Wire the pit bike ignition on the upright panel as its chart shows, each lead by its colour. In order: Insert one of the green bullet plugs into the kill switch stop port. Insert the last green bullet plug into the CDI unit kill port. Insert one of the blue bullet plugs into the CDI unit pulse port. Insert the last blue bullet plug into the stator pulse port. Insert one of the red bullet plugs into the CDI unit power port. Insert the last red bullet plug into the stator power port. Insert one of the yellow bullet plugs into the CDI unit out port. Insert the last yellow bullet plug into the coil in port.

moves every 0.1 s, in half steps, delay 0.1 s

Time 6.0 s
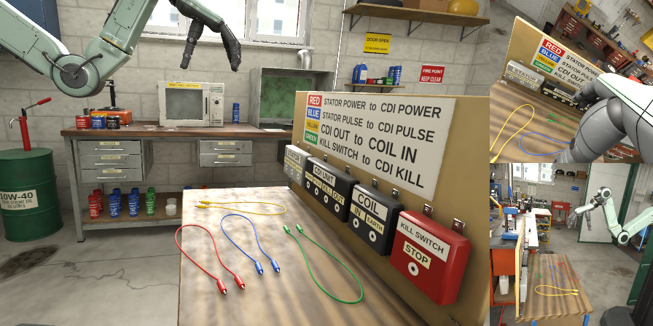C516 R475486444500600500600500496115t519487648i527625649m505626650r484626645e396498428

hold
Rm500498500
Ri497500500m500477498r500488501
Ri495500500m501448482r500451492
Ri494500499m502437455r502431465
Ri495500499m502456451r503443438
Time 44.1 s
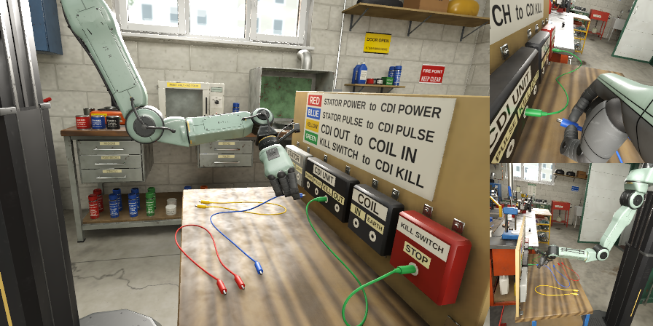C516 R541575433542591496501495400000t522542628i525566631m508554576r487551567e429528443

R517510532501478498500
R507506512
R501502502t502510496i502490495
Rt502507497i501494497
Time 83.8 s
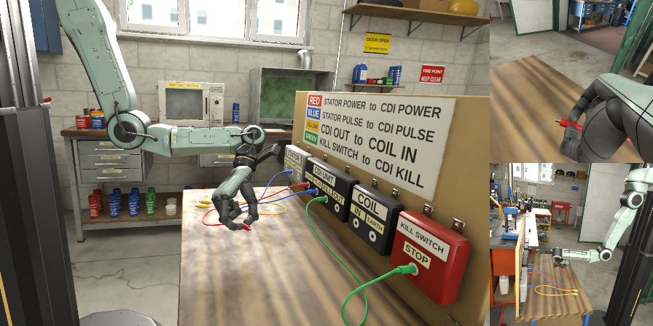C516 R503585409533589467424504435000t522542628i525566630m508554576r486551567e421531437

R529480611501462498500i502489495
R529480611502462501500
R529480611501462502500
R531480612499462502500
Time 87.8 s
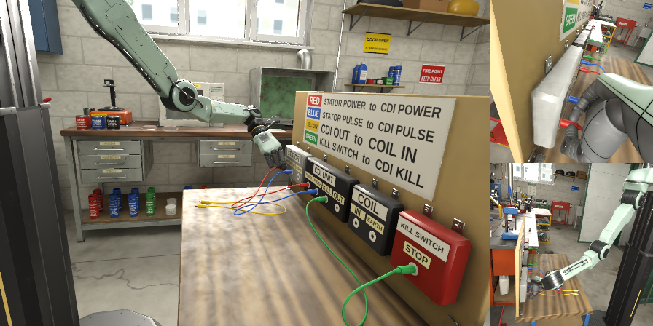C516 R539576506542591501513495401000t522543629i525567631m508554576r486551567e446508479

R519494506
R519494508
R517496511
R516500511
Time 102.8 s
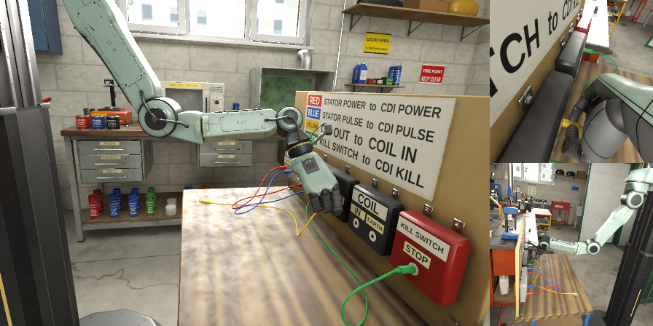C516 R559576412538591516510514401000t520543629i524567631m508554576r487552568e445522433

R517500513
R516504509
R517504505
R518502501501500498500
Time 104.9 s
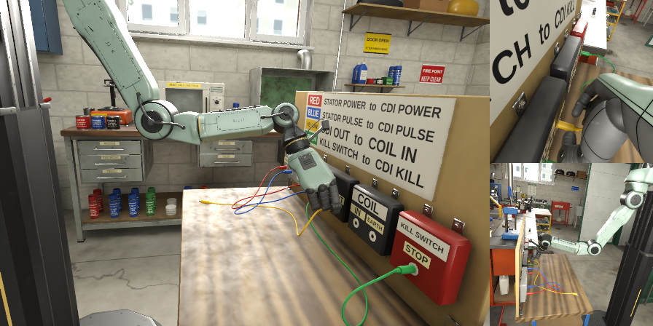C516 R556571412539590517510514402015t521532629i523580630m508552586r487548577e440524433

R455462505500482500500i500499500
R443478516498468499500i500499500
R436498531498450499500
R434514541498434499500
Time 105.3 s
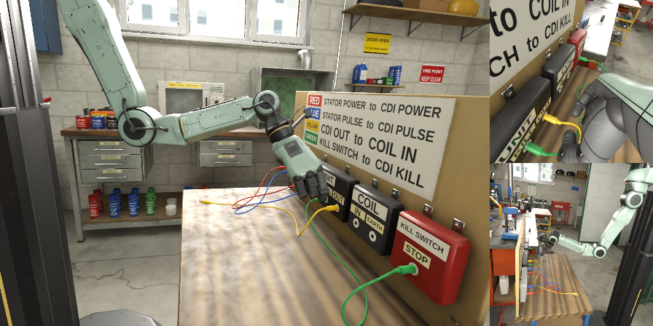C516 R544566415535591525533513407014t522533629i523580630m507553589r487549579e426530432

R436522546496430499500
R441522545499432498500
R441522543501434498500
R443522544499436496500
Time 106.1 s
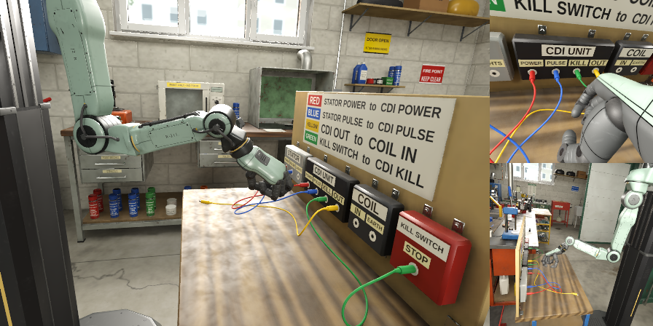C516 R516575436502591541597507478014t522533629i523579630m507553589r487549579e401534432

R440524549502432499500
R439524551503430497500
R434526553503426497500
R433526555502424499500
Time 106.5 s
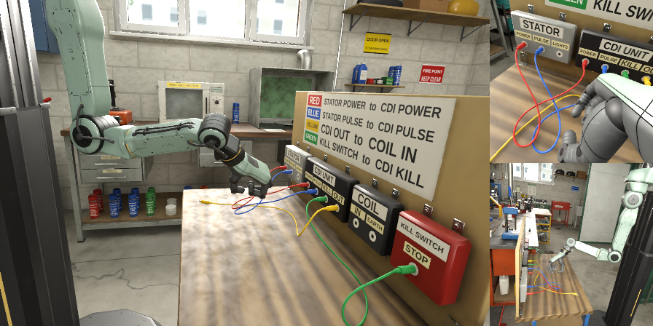C516 R501580447484591537595505531014t522533629i523579630m507553589r487549579e400534432

R433524557504422499500
R431524557504422499500
R431526557504424501500
R431524557504426501500
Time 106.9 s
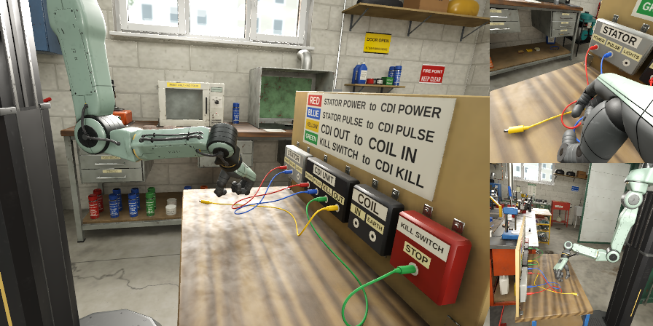C516 R485585459467591524562502578014t522533629i523579630m507553589r487549579e404534432

R434522553504430501500
R448518543504444501500
R467512528503462503500
R481508513501480502500
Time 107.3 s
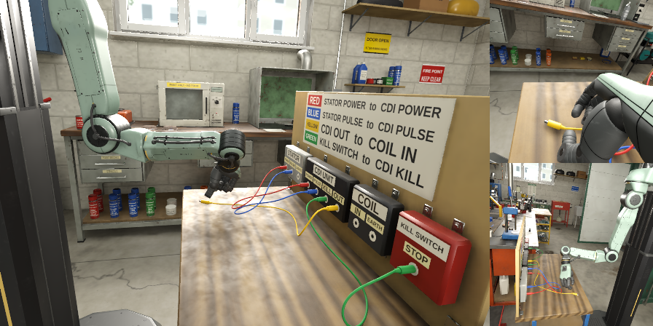C516 R474589467459591510525501597014t522533629i523579630m507553589r487549579e408534433

R493504504502492501500
R498500501
hold
hold
R496508505499502502500
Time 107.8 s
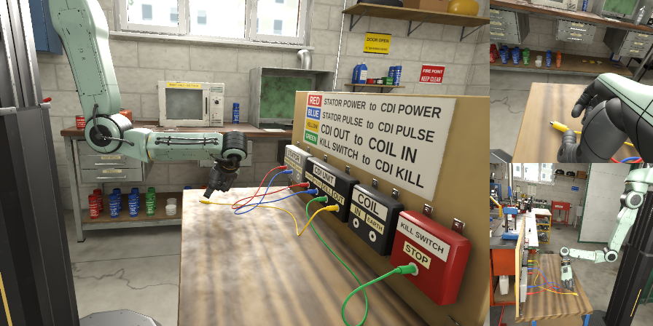C516 R473589468459591509521500598014t522533629i523579630m507553589r487549579e409533433

R492516512499506502500
R487528517500508500500
R482538520500508500500
R485538516500506500500
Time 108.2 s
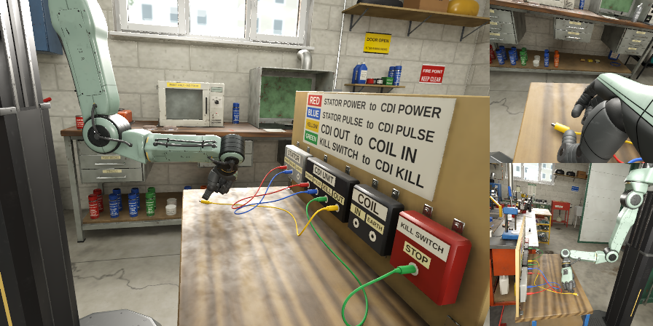C516 R470594471459590511525500597014t522533629i523579630m507553589r487549579e405534433

R493532510
R499524504501502498500
R500514500
R501508498
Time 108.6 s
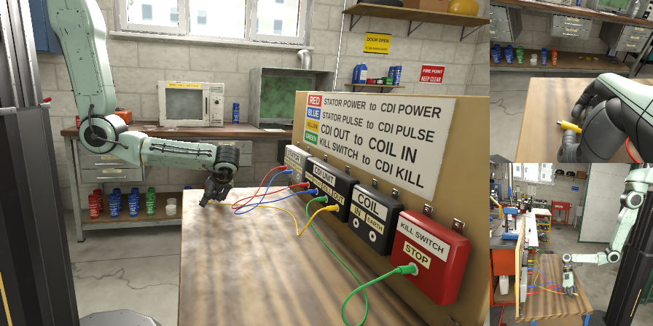C516 R469601473459590512528500596014t522533629i523579630m507553589r487549579e404534434

hold
R500502500
hold
hold
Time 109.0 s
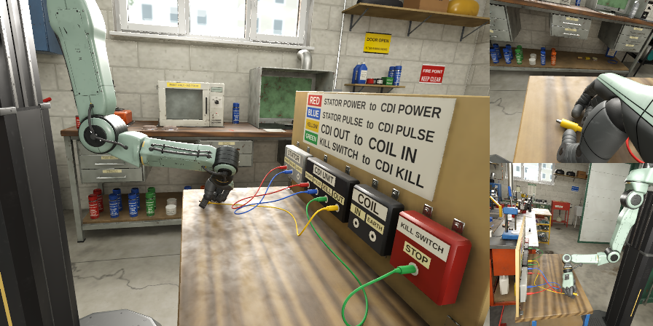C516 R469601473459591512528500596013t523534628i523579630m507553589r487549579e404534434

Rt499503500i500496500
Rt500504500
Ri501495500
Rt500503500i501495500
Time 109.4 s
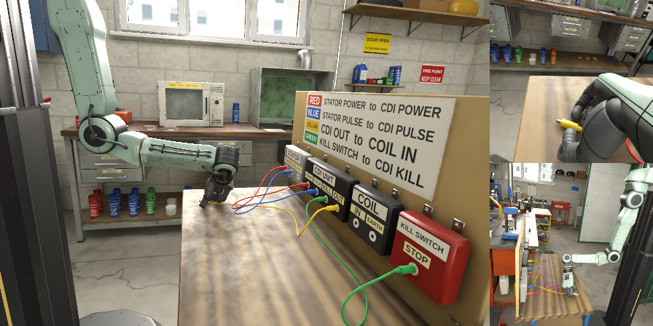C516 R469601473459591512528500596008t523537628i524575630m507553589r487549579e404534434

Ri500495500
Rt499502500i500495500
Rt499502500i500495500
Rt499503500i500495500
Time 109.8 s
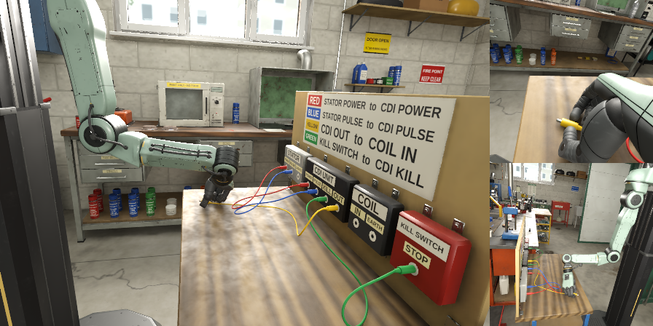C516 R469601473459591512528500596003t523539628i524569631m508553589r487549579e404534434

Rt500503500i501495500
Rt500501500i501498499
Rt500505497i501495496m500500497r500500497
Rt501509495i502491494m500500496
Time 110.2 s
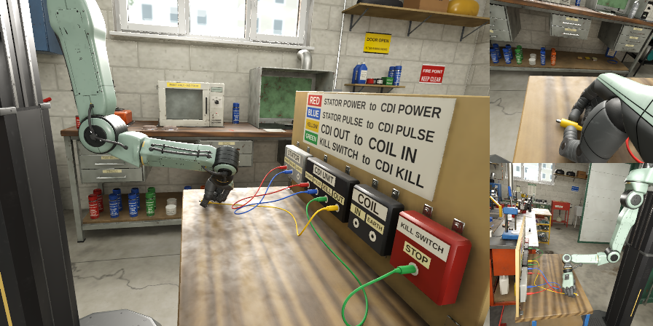C516 R469601473459591512528500596000t523540628i525567630m508553588r487549578e404534434

Rt501509496i501492495r500500496
Rt501506499i501494498m501500496r500500497
Rt500504499i500496499m501500496r500500497
Rm500500496r500500497
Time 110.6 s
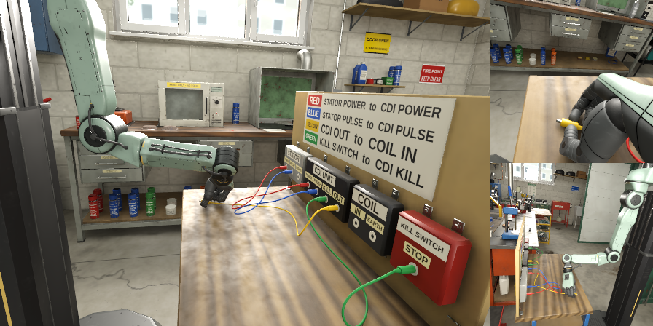C516 R469601473459591512528500596000t523541628i525567630m508553583r487549574e404534434

Rt501505498i501494497m500500496r500501497
R498498499t501507497i502493496m500500496r500501497
R500492500t500505498i501495497m500500497r500501497
R505478497500504500500t500504499i500496498m500501497r500501497
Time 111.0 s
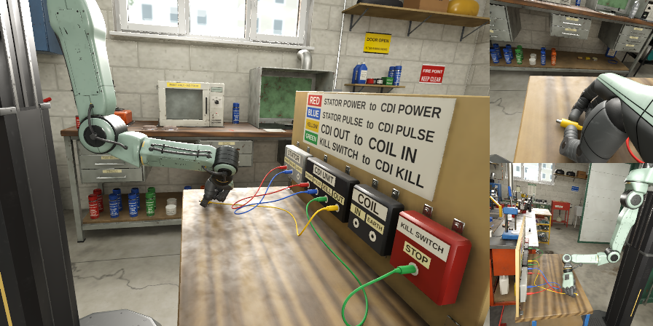C516 R469600472459591512528500596000t523541628i525567630m508553578r487550570e404534434

R512464489500510500500
R528458469500528500500r500502498
R547458447499546502500t501504498
R562464431499560502500t501505498i501495498
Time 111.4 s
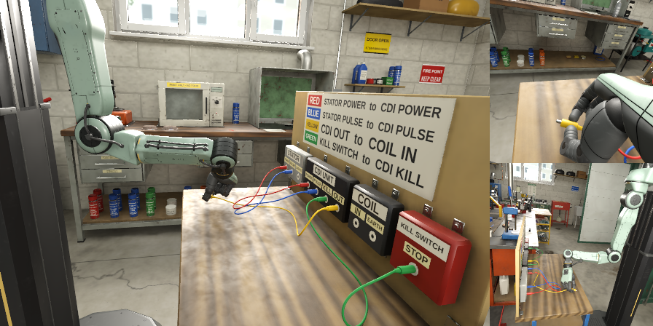C516 R475592466462590520547500588000t522541628i525567630m508554576r487552567e402534433

R574468420500572500500t501506497i501494497
R580470415498576499500t501507497i501493496
R580472415498578499500t501509496i501492495
R579474417498578499500i502491495
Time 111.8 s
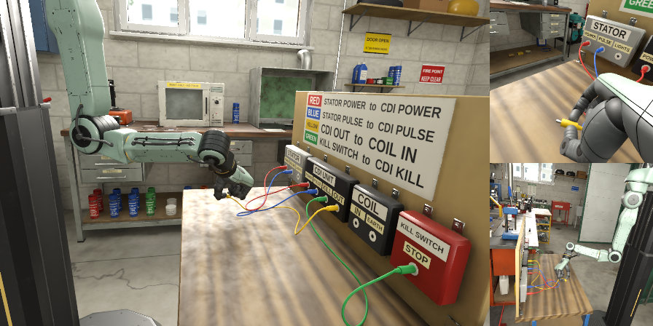C516 R493585449478590537587501549000t522541628i525566630m508554576r487552567e399534432

R578474415498578499500t502510495
R577476417496576499500
R577478418496574499500t502511495i502490495
R572480426498572499500
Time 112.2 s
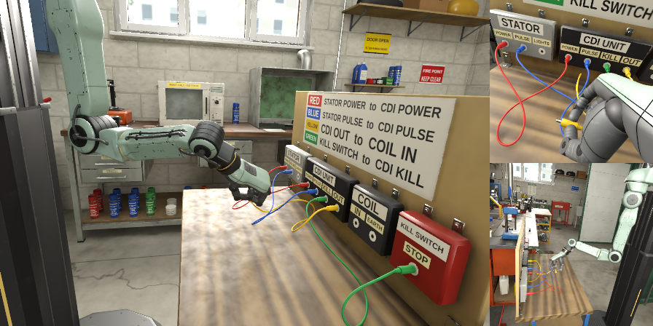C516 R511579431501590543600502494000t523541628i525566630m508554576r487552567e399534432

R566482432498566499500
R565486436498562501500
R564488438498562501500
R564492440498562499500
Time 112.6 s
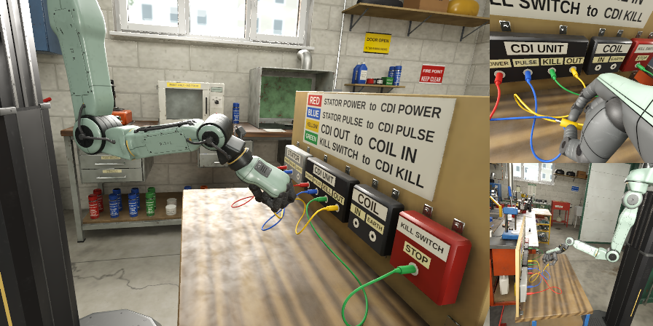C516 R526576416519591538585503448000t523541628i526566631m508554576r487552567e404534431

R564492440498560499500
R564496440498560501500
R566500440498560501500
R568504441499562502500
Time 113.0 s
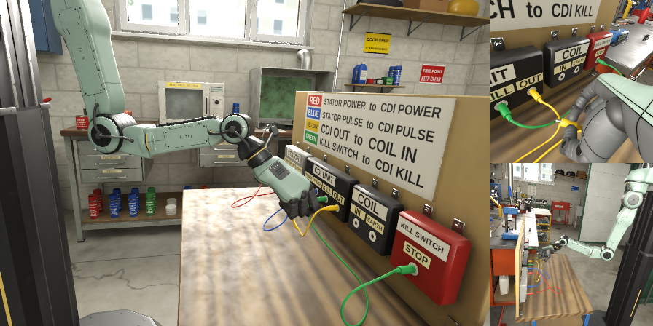C516 R540575402533591526554504416000t523541628i526566631m508554576r487552567e418532429

R570506440499564502500
R559504451500552500500
R542502464500536500500
R522502482498522499500
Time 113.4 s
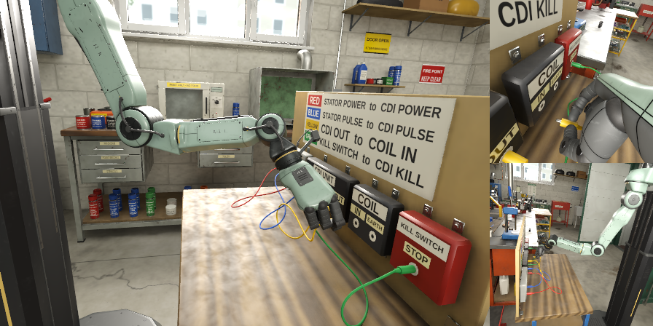C516 R553576390540591513518506402000t523541628i526566631m508554576r487552567e435526427

R508500494
Rt501509496i500492496
Rt501506498i499495498m500500499
Rt501505498
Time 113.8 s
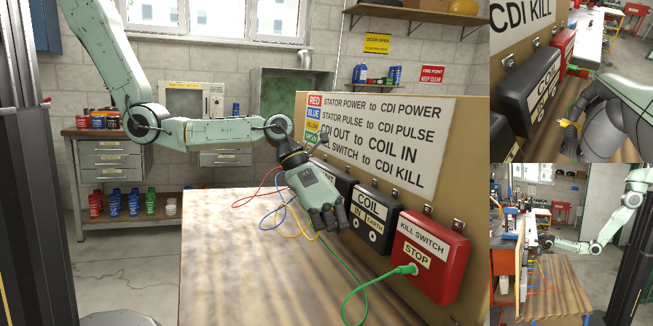C516 R554576389541591510514505401000t523541628i525566631m508554576r487552567e437525427

Ri501495498
R502500501
R508498502501500502500i501495497
R515498505501500504500
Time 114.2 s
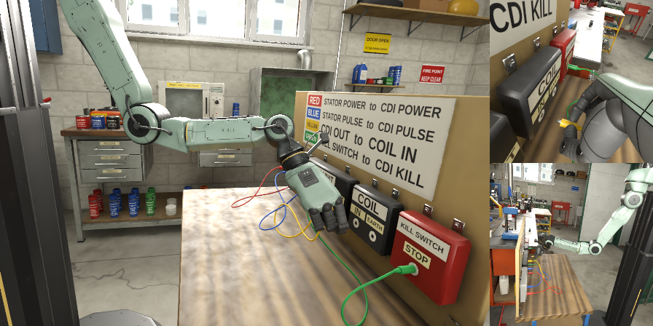C516 R555576389540591511514505401000t523541628i525567631m508554575r487552567e438525427

R524500505499500504500
R528500504499502504500
R524498505
R515498505
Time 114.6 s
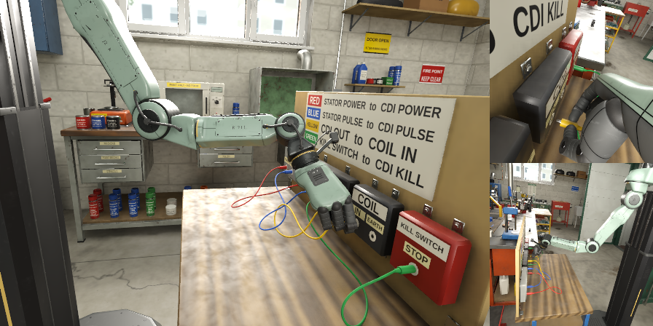C516 R560576390538592510513505401000t523541628i525567631m508554575r487552567e445521426

R508500502
R506498500
R506498502m500500501
Rt501507497i501493496
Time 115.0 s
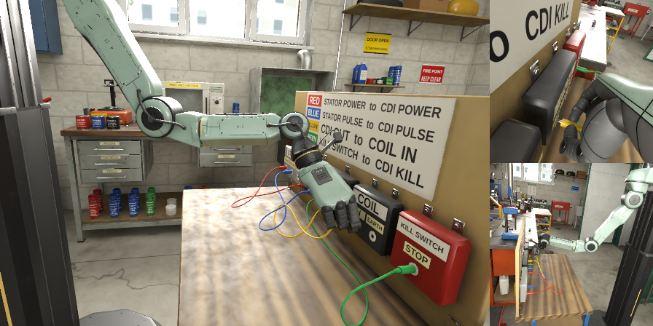C516 R561576391538592510513505401000t523541628i525567631m508554575r487552567e446521426

Rt502508497i502492496
Rt502509496i502491495
Rt502512495i502489494r500499501
R506500502t503520489i504481487m500500501r500499502
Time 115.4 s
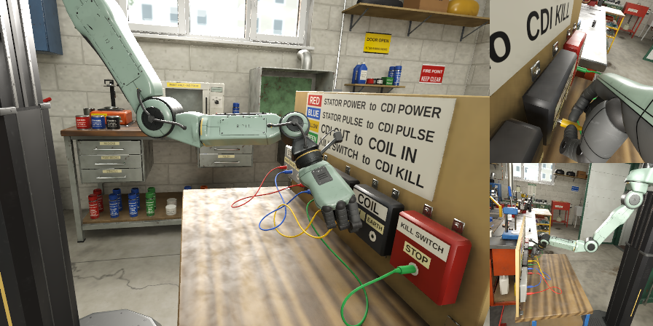C516 R561576391538592510513505401000t523542628i525566631m508554576r487552567e446521426

R510500503t505528483i506474481
R513500504r499500500
R517500505t505529482i506473480m500500499
R519498506
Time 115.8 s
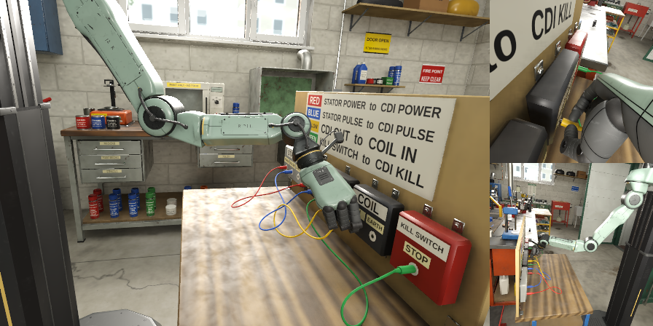C516 R562577391538592510513505401000t522543628i525566631m508554577r486551568e447520427

R523498507
R523496507
R519492506
R518494510
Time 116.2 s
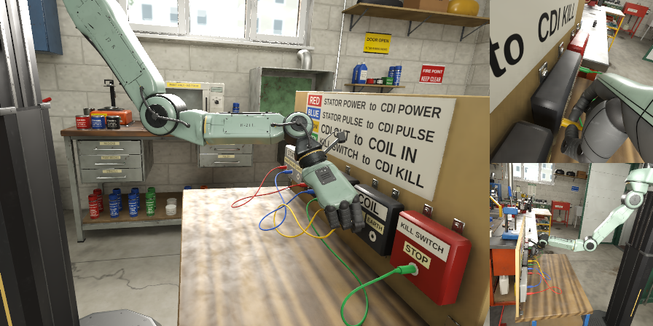C516 R563576391538592510513505401000t521543628i525567631m508554576r486551568e449519427

R517498513
R517502511
R519504508
R520502504
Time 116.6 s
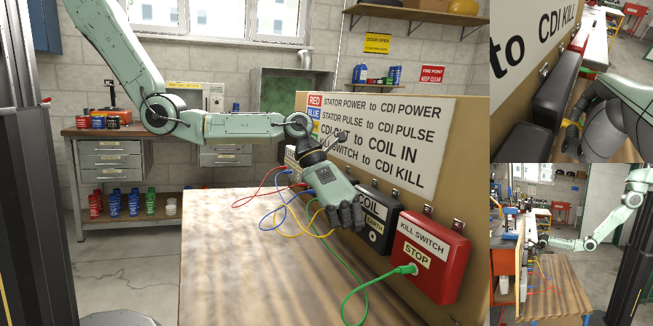C516 R563576391538592510513505401000t521543628i525567631m508554576r486551568e449519427

R519500499501498498500
R520498502
R519498506501500498500
hold
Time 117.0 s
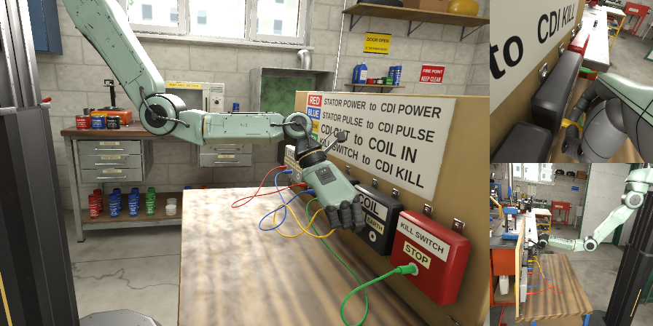C516 R563576391539592510513505401000t521543628i525567631m508554576r486551568e449519426

hold
R517498505t503516491i503483490
R513498504t500502499i500498499
R510500503t500499500i499500500
R501502502i499501500
